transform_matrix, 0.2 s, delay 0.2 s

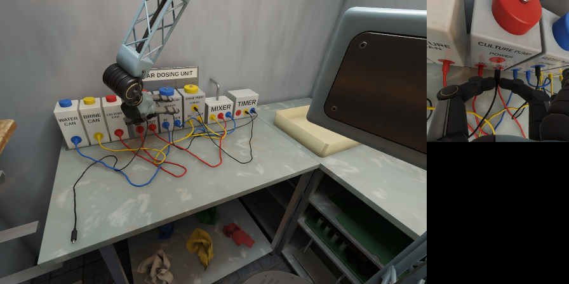R 847 76 919, 50 -41 -77, -27 -91 31, 5, tips 0 -17 158, 30 126 155, 0 11 161, -30 126 155. Camera 119 391 1332, 59 -58 -56, -67 -74 7
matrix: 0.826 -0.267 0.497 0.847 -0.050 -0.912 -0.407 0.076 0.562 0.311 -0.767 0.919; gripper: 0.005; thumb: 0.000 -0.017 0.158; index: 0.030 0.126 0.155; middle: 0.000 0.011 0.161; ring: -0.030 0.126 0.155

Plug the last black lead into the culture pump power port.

matrix: 0.829 -0.281 0.483 0.860 -0.089 -0.920 -0.382 0.075 0.552 0.274 -0.788 0.918; gripper: 0.000; thumb: 0.000 -0.004 0.150; middle: 0.000 -0.008 0.149
